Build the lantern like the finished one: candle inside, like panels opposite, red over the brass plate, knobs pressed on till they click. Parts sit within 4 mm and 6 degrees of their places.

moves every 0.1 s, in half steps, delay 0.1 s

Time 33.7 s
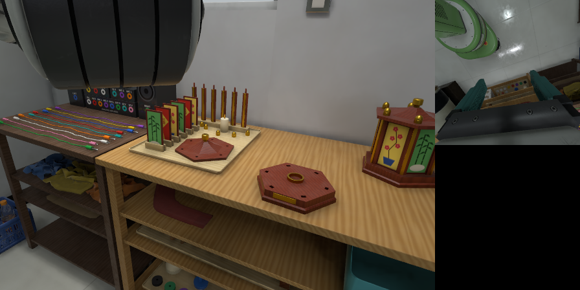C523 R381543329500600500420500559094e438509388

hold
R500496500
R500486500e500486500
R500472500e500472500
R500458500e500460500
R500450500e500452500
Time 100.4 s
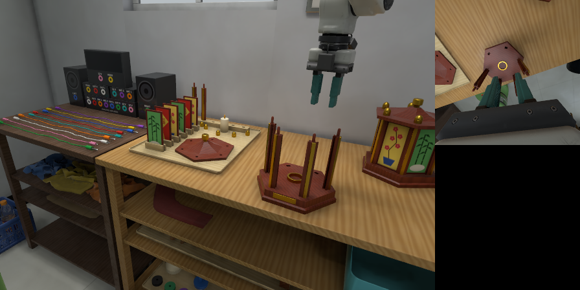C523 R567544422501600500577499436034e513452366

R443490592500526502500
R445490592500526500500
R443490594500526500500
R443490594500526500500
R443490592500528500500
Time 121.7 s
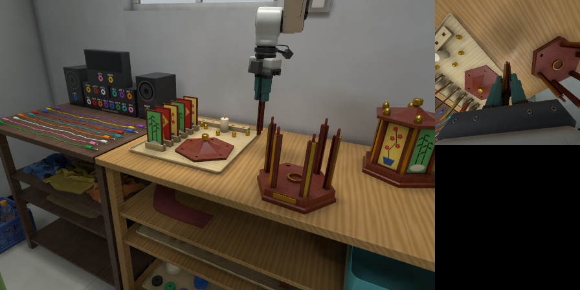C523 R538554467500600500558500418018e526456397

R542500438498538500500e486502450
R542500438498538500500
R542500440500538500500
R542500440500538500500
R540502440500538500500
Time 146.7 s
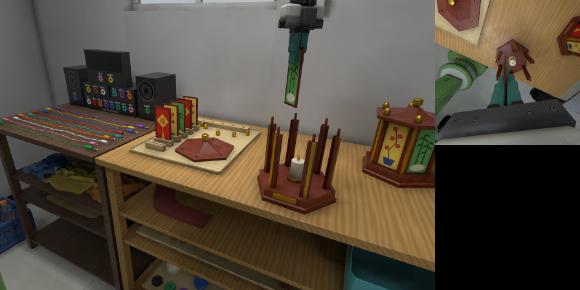C523 R553520430500600493599502517007e510437368

R592494457498522498500
R576506466498518498500
R554520476498512498500
R528526488498506498500
R510522496
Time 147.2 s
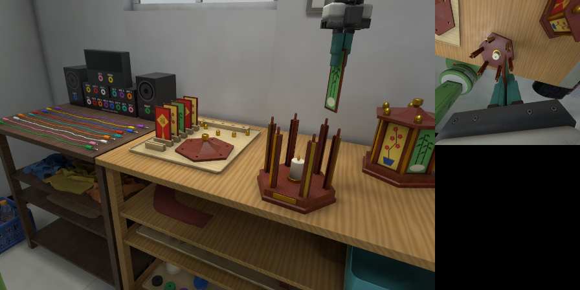C523 R574521420499600491600501500007e514442372

R500512500
R500504500
hold
hold
hold
R500510500500502500500
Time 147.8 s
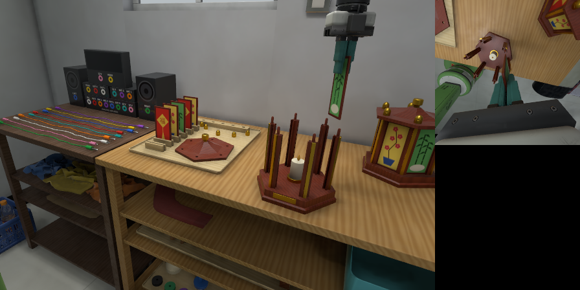C523 R576524419500600491600500499007e515444373

R502520498
R502528498
R500530500
R498530500
R500524500
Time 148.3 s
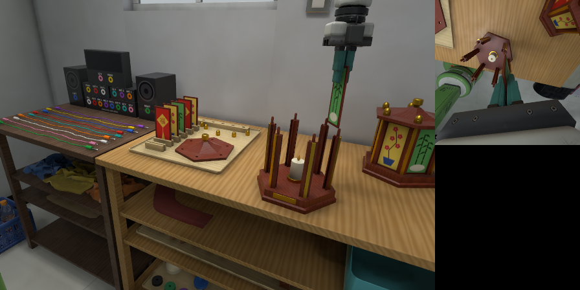C523 R576531419500600491600500498007e516447373

R500514502
R500508504502500500500
R498508502504500500500
R498512496506500498500
R500514490508500498500
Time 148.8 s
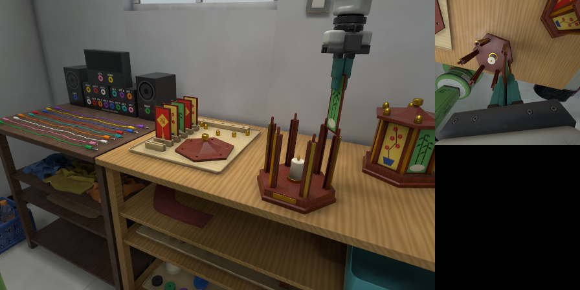C523 R576534419500600493600500498007e516450373

R500518488510500500500
R500520492510500500500
R500526494
R500540496504500500500
R500562498
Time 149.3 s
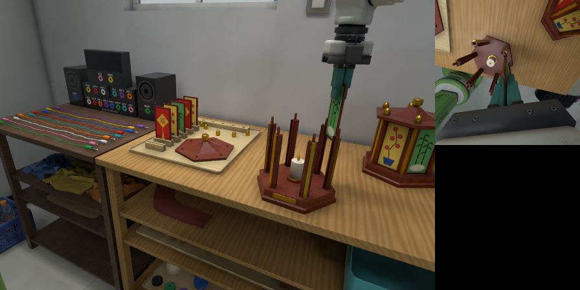C523 R576540417501600499600499498007e514455368

R498576498502500500500
R498584500
R500586500
R500580498
R500566498
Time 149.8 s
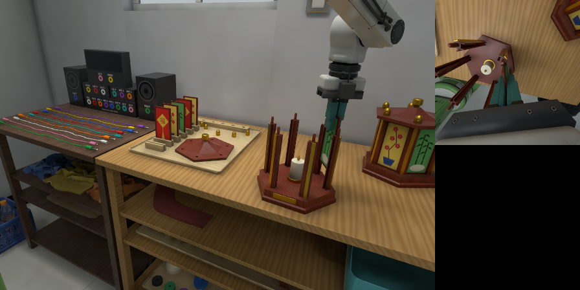C523 R576561417500600501600500498007e516467370

R500548500
R500530500
R500514500
R500504500
hold
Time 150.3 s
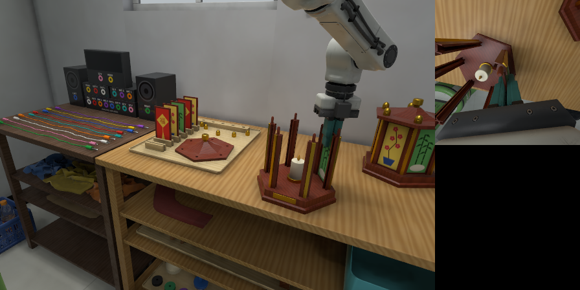C523 R576571417500600501600500498007e516475373

hold
R500500500502500500515
hold
hold
hold
R500500500500500500500
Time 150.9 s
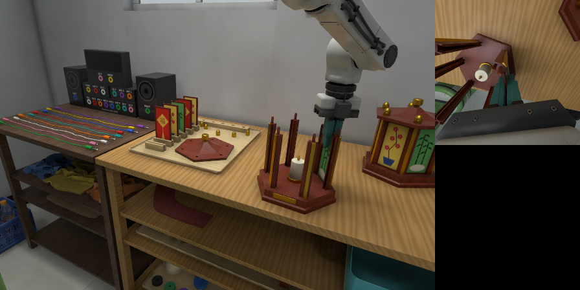C523 R576571417500600501600500498008e516475372

hold
hold
hold
R500482500
R498462500
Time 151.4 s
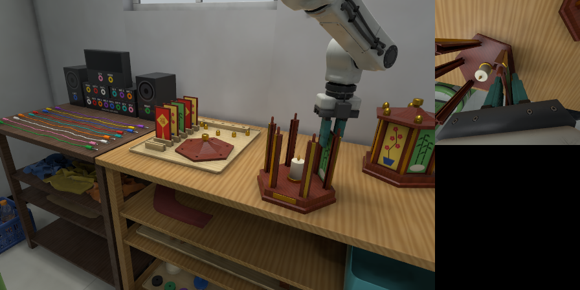C523 R576571417500600501600500498022e516475373

R500432500
R498412502
R488408508500498500500
R472420514500494500500
R446446528500486500500
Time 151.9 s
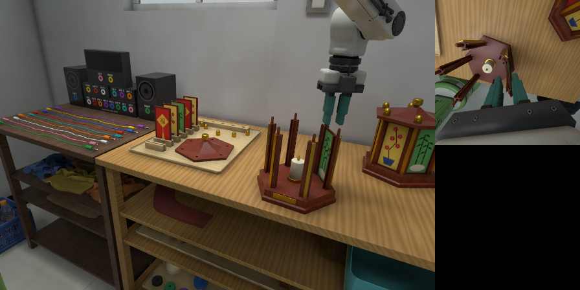C523 R575553418501600501600499498022e515463369

R424470544500480502500
R410486552500478502500
R406492557500476500500
R402494559500474500500
R402494559500474502500
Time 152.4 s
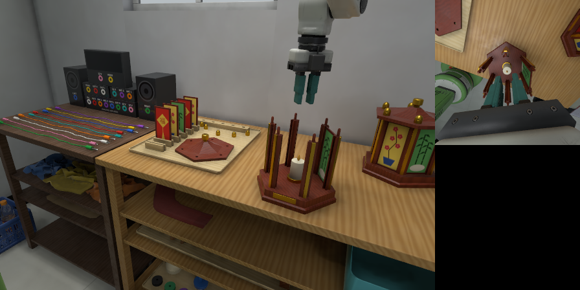C523 R556545429501600501599499515022e512453366

R402494557500476502500
R402496557500476500500
R402496557500476500500
R402496557500474502500
R404498557500474502500
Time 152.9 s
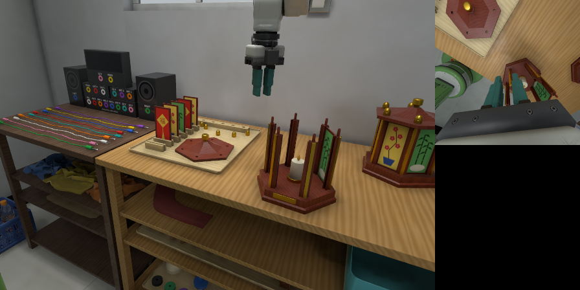C523 R530544444501600501593499538022e515448371

R404502557500476500500
R404512557500476500500
R404522555500476500500
R406528555500476502500
R406530555500474502500
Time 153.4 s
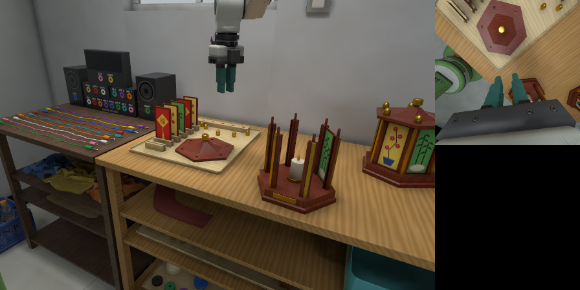C523 R505546459501600501582499558022e523450388

R408532555500474500500e525546602
R406532555500476500500e517552612
R406530555500476500500e509552616
R406530553500474500500
R406530555500474500500
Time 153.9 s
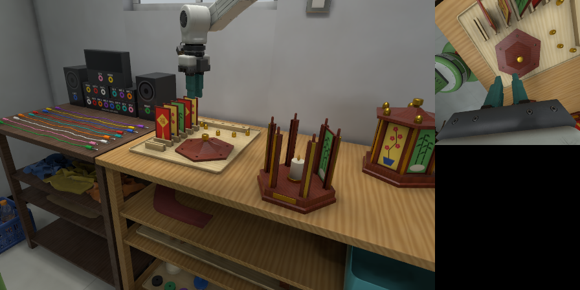C523 R480555474500600500566500575022e528462416

R408532555500476500500
R410530553500476500500
R418528548500478500500
R436520536500484500500
R460512522500490500500
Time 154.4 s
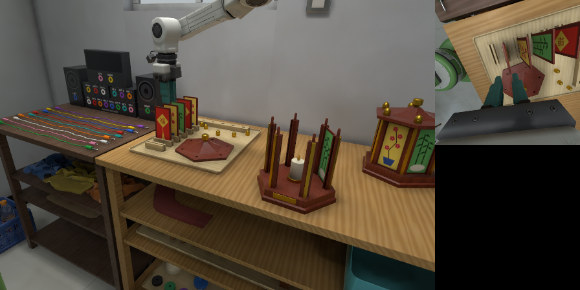C523 R456563488500600500548500588022e522474448

R482506510
R494502504
hold
hold
hold
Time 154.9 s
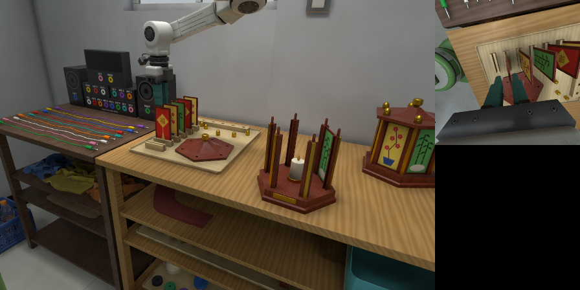C523 R451565491500600500544500590022e519477455

R500506500
R500514500
R500528500500498500500
R500538500
R498544500
R498542502
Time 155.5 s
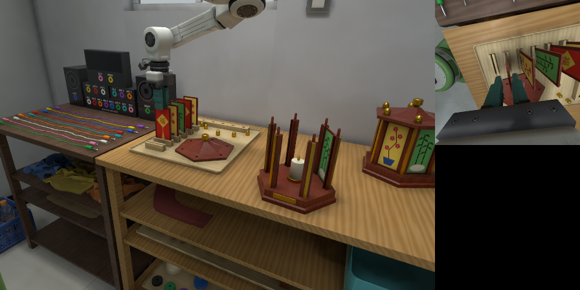C523 R451570491500600500543500590022e518480455

R500534500
R500522500500500500478e498518494
R500510500
R500504500
hold
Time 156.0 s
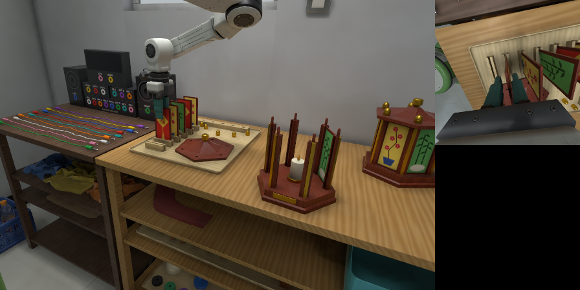C523 R451578492500600500543500590022e517486455

hold
hold
hold
hold
hold
R500484500
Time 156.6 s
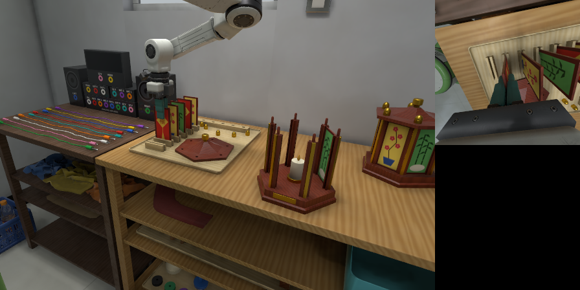C523 R451578492500600500543500590007e517486455

R500466500
R500438500
R502416496
R514412486
R530422472
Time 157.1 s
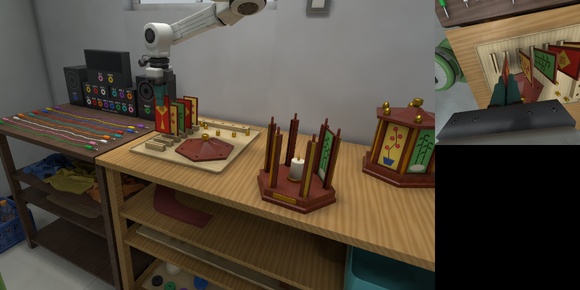C523 R451564491500600500543500590007e519478455

R548442456500502500500
R564458440
R574466432498502498500e531454386
R576468430e523448378
R576470430498502498500e511444378
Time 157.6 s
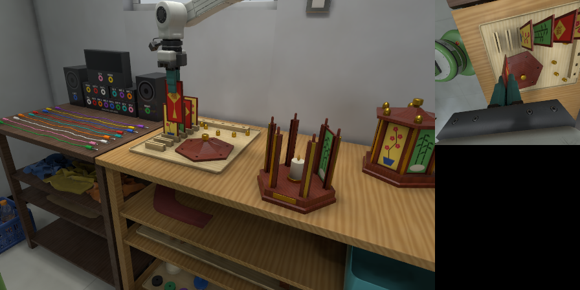C523 R466550477501600500544500590007e527463434

R576470430498504498500e501440376
R576470430e489440372
R578468430498502498500e479440370
R578468430e467440376
R576468430498502498500e457442386
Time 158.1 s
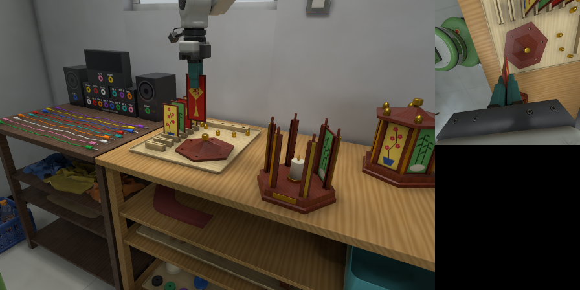C523 R486542458502600498546500589007e526447401

R576470430
R576468430500502498500
R578468428500504496500e439488392
R578470430e439500400
R576470430498502498500e442490420
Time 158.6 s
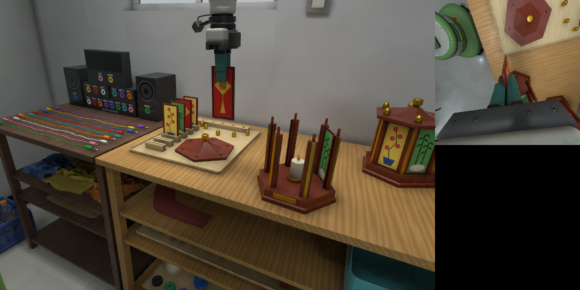C523 R506534439504600498549500587007e512436371

R576470430498502498500e444486438
R576470430498502498500e446510434
R578470430498502498500e452516442
R576468430
R576468430498502496500
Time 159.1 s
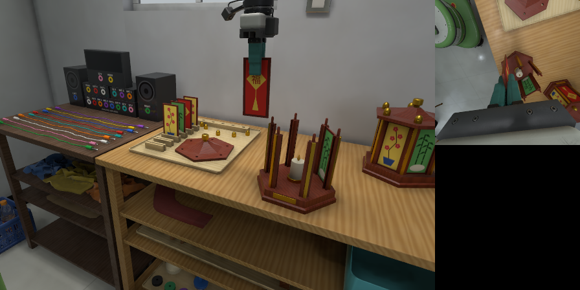C523 R527526420505600497550500586007e497437352

R576472432
R572476436500502498500
R556492448500502498500
R540510462
R522520480
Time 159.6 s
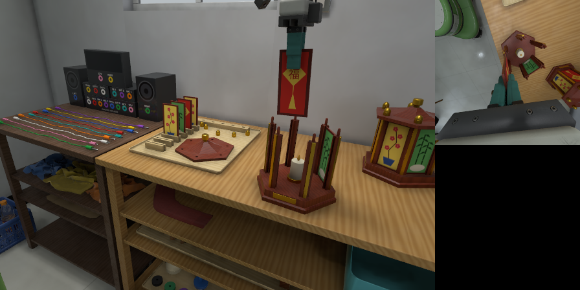C523 R544521404507600496552499586007e490436346

R508520494
R500512500
hold
hold
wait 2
R500512502
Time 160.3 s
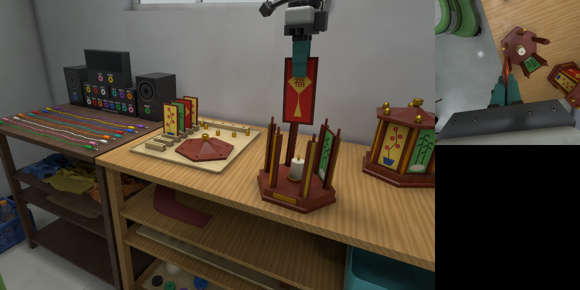C523 R546524402508600496552500586007e490439346

R500522502
R502530500
R500530500
R500528500
R500522500
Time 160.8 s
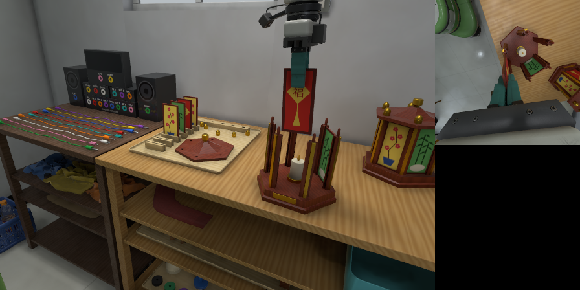C523 R546531403508600496552500586007e492442346

R498514500
R496510502
R496510502
R500512500
R506514498502500506500
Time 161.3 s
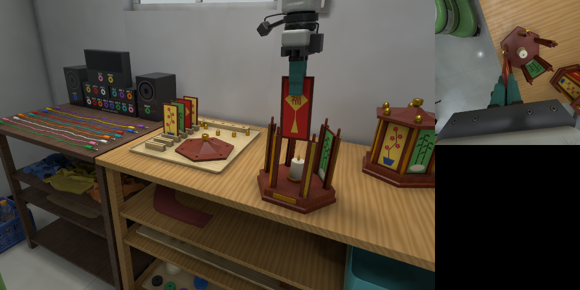C523 R545535403508600496552500586007e493445346

R512518494506500512500
R510520494
R504524496502500504500
R502542498502500502500
R504560498502500504500
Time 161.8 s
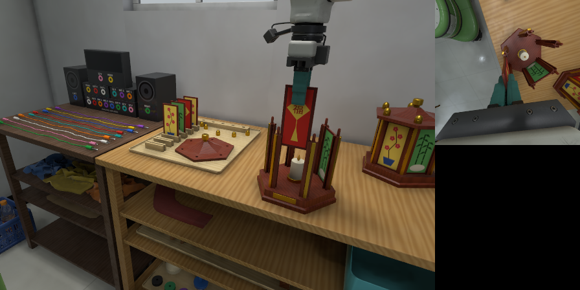C523 R547540402501600499552500586007e494450346

R502576498
R500584500
R500586500
R500580500
R500564500
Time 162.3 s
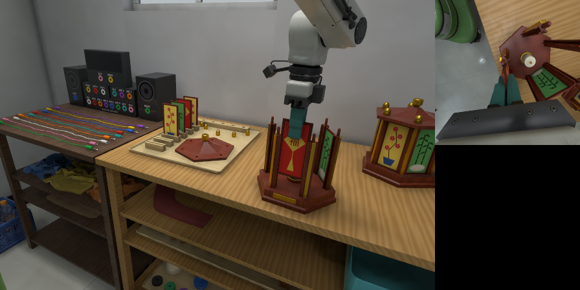C523 R548562402500600500552500586007e498463348

R498548500
R500530500
R500516500
R500504500
hold
hold
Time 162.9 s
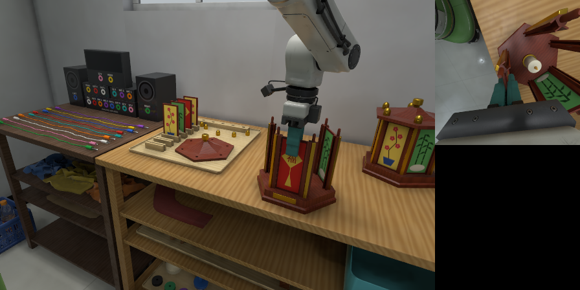C523 R548571402500600500552500586007e499470350

R500502500500500500515
R500500500
hold
hold
hold
hold
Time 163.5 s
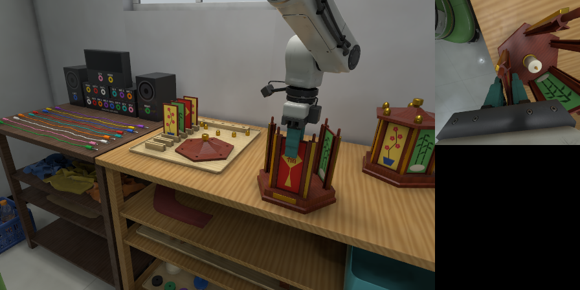C523 R548571402500600500552500586022e499471350

hold
hold
R500484500
R500462500
R500432500
R498412500e486450484
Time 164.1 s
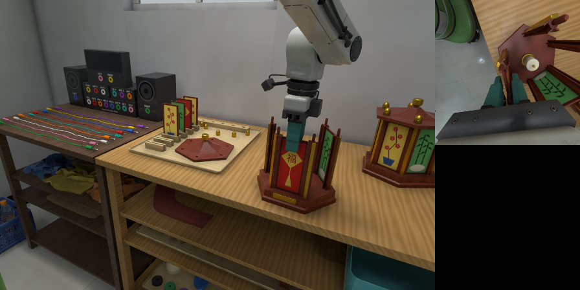C523 R548566402500600500551500586022e499468349

R490410510
R478426522
R458456544
R440486564500498500500
R428506576
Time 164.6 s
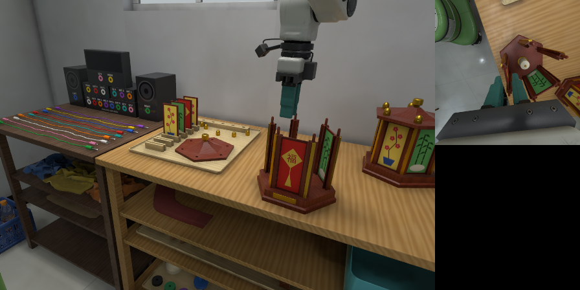C523 R541548408500600500551500586022e497456347

R424512580
R424514582502498502500
R424516584502496502500
R424514582
R422514582500498500500
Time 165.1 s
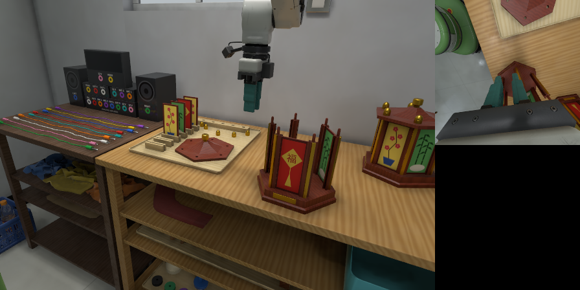C523 R522551430500600500549500587022e505457356

R422514582500498500500e550534570
R422516582500498500500
R424514582500498500500
R424514582500498500500
R422514584
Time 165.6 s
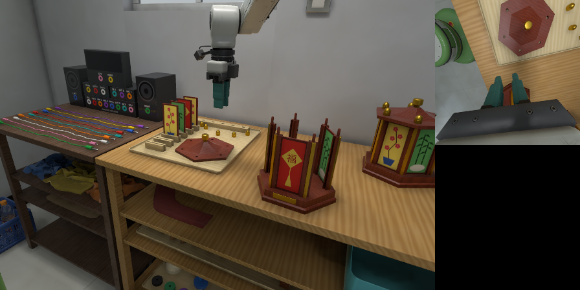C523 R502555452500600500548500588022e518465375

R422514582500498500500e533552610
R424514582500496500500e523556614
R424514582e515552618
R424514582
R422514582502498500500
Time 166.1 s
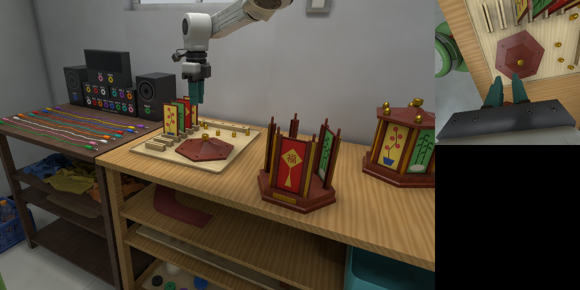C523 R482559474500600500546500589022e526478405

R424516582
R424516582500498500500
R426514580500498500500
R432512572e465536598
R448508554502498500500e470528568
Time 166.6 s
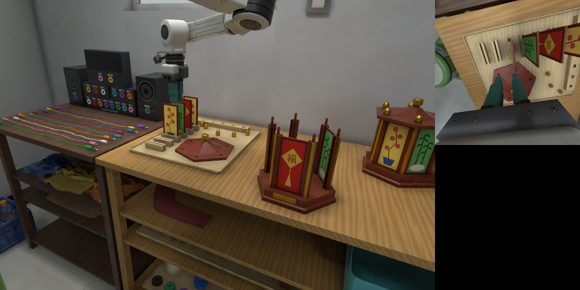C523 R462563496501600500544500590022e522488439

R466506534e480514544
R486502518
R496500506
hold
hold
R500500500
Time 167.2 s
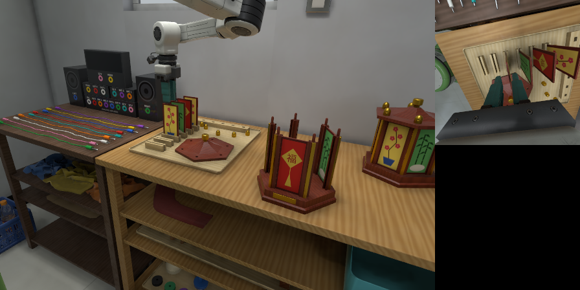C523 R456565503500600500544499590022e518491450

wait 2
R500506500
R500514500
R500528500
R500538500
R500544500
R502544498500498500500
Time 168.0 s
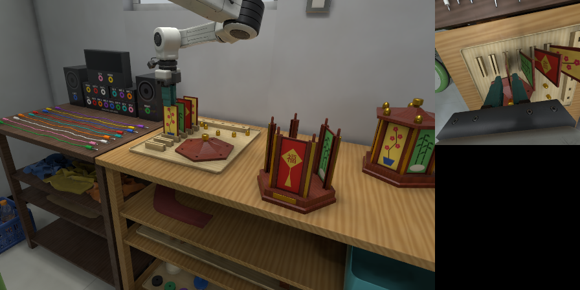C523 R456570503500600500544499590022e517494449

R500532500
R502520500500500500478
R500510500
R500506500
hold
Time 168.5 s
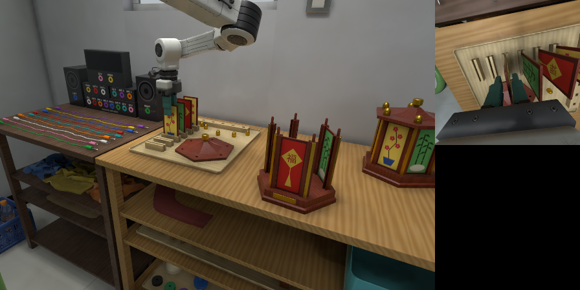C523 R457578503500600500543500590022e516497449

hold
hold
hold
hold
hold
R500482500
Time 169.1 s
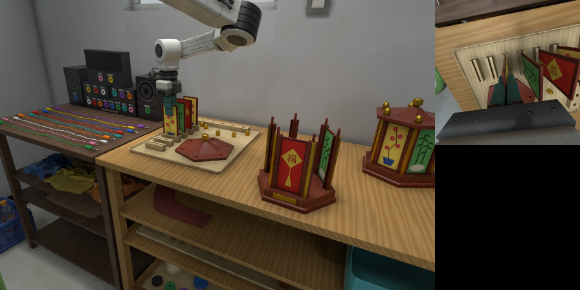C523 R456578503500600500543500590007e515498449

R500462498
R500432498e512472498
R504412496500502500500
R516408486500508500500
R530420474498518502500
